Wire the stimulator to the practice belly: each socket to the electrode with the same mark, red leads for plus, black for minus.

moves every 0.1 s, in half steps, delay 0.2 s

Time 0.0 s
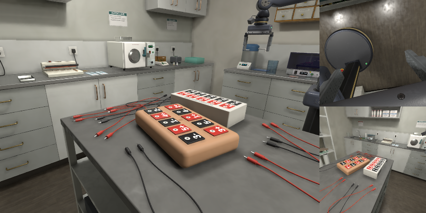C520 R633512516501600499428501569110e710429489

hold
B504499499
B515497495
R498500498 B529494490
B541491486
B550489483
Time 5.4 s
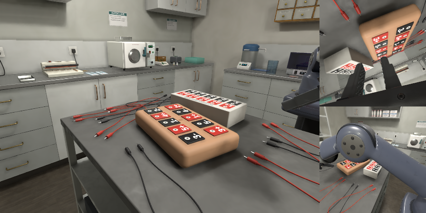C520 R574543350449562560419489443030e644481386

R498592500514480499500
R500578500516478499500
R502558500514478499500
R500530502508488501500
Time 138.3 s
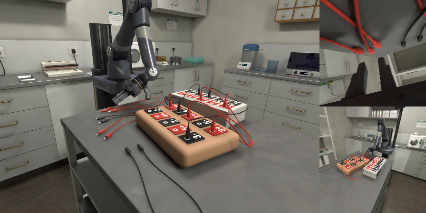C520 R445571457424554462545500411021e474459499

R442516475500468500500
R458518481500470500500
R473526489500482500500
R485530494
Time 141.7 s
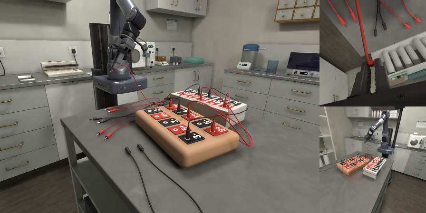C520 R455530448464588469557495418010e444431529

R598502487513502477500
R598502487513504477500
R600502487515504478500
R598502487515504478500
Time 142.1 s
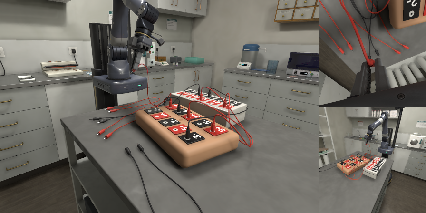C520 R477531445478595479554494416010e451435522

R598502487513504475500
R598502487513504475500
R598502487513504477500
R600502487513504477500
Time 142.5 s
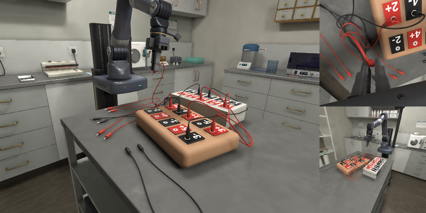C520 R499532442494599490550494413010e459441513

R600502487513504477500
R598500487513504477500
R598500489513504477500
R598502489513504477500
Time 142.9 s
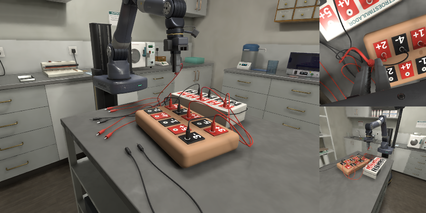C520 R524532439512599501546496411010e467450505

R598506489513504475500
R596516489513504475500
R590528490513504477500
R569554492513504477500
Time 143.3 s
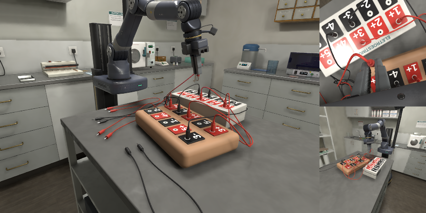C520 R544534436527596510543497410010e476463497

R545574495513504477500
R521572496513504477500
R504558498513504477500
R498532500508502485500
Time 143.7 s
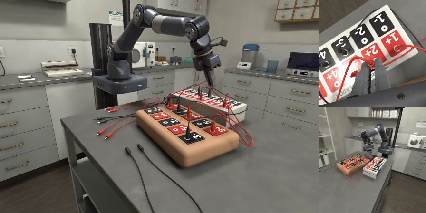C520 R555549435543589518540499408010e480475490

R496510502
hold
hold
hold
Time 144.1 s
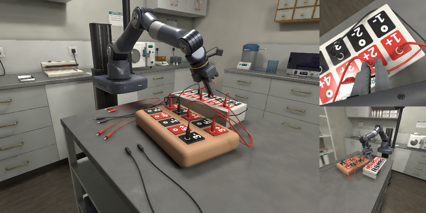C520 R555553435549585520539500408010e479476489

R498512500
R498524500
R498522500
R498512502
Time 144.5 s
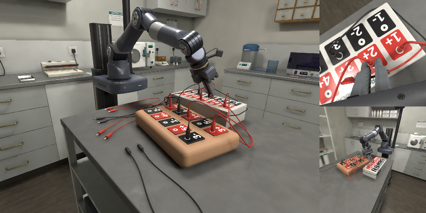C520 R555556435549585521539500408010e479478488

R498508502
R498508502
R498510500
R498510500
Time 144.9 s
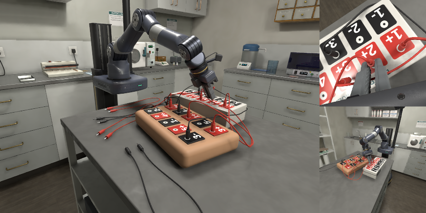C520 R555558435549585520539500408010e479478488

R498512502
R498518502
R498524502
R498528502
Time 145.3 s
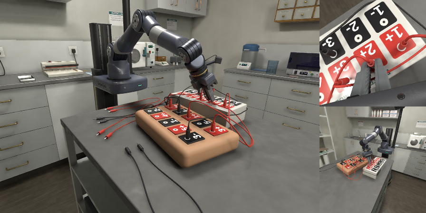C520 R555561435549585520539500408010e480480487

R498522502
hold
hold
R498512502
R498502502
